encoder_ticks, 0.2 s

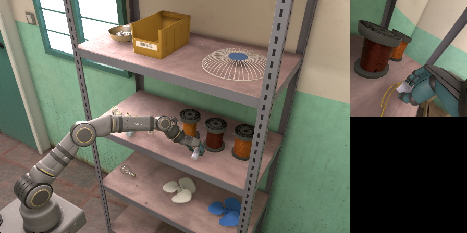R joints 11 51 -33 57 -6 36 68, 611 -362 47, 33 -9 -94, 12 -98 14, 21, tips 13 23 104, 17 56 105, 3 56 105. Torso joints 525. Camera -337 -843 937, 71 44 -55, 53 -85 0
2172,2630,1673,2701,1985,2461,2822,21,13,23,104,17,56,105,3,56,105,525

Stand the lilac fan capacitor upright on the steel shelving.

2103,2576,1619,2854,1997,2302,2945,6,15,42,98,17,43,101,3,49,103,525
